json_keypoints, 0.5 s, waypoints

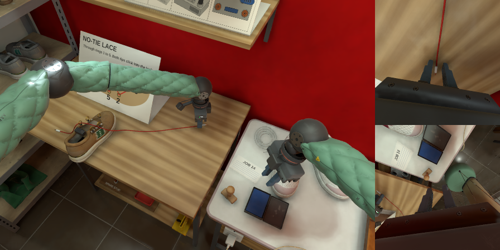R 570 -431 196, -11 24 -97, -90 -44 0, 24. L 868 -154 21, 0 0 -100, 96 29 0, 24. Base. Camera 151 -287 928, 60 16 -79, 24 -97 -1
{"right": {"points": [583.1, -459.2, 312.1, 589.5, -421.2, 196.3, 549.7, -440.9, 196.1]}, "left": {"points": [867.2, -154.1, 141.1, 888.4, -148.1, 21.1, 846.6, -160.8, 21.0]}, "base": [0.0, 0.0, 0.000]}

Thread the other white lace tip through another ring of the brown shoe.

{"right": {"points": [582.9, -458.9, 312.5, 589.3, -420.8, 196.7, 549.5, -440.5, 196.6]}, "left": {"points": [867.1, -154.1, 131.1, 886.9, -148.5, 11.1, 848.1, -160.4, 11.0]}, "base": [-0.1, 0.0, 0.000]}
